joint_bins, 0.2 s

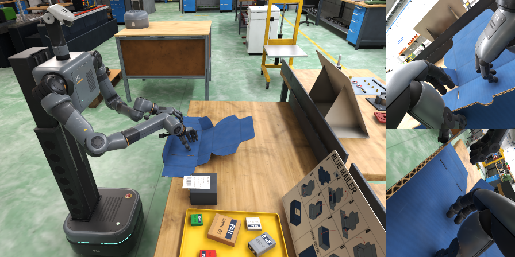R joints 36 26 -44 84 57 -50 -48, 630 -15 21, 36 1 -93, 12 99 5, 58, tips 16 9 124, 27 84 125, 6 83 124, -16 84 121. L joints 5 16 -44 109 -38 -75 65, 534 92 83, 36 11 -93, -90 -24 -37, 52, tips 20 -17 124, 27 -86 125, 6 -86 125, -16 -86 121. Torso joints 675. Base. Camera 763 -1159 843, -8 84 -53, 100 8 -4

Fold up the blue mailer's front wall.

128 128 128 128 128 128 128 161 128 128 128 128 127 128 128 128 128 128 128 128 115 134 123 142 117 132 134 153 127 132 128 128 128 128 128 128 128 128 128 128 128 128 128 128
